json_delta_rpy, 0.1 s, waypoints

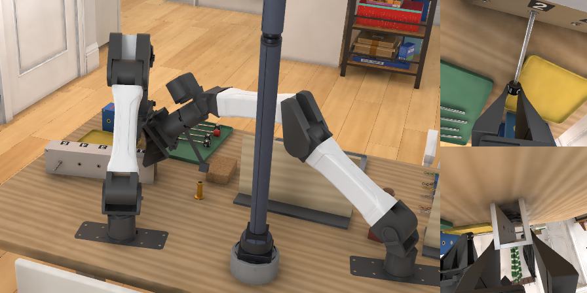R 320 302 858, -2 80 -60, -100 -3 0, 53. L 449 381 837, 3 3 -100, -3 100 3, 19. Camera -1098 -46 1634, 89 11 -45, 15 -99 5

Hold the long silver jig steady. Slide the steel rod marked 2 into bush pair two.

{"right": {"position": {"x": -0.1, "y": 0.0, "z": 0.0}, "rotation": {"roll": -0.5, "pitch": -0.2, "yaw": -0.3}, "grip": 0.57}, "left": {"position": {"x": -3.1, "y": -0.3, "z": 1.1}, "rotation": {"roll": 0.0, "pitch": 0.1, "yaw": -0.1}, "grip": 0.12}}
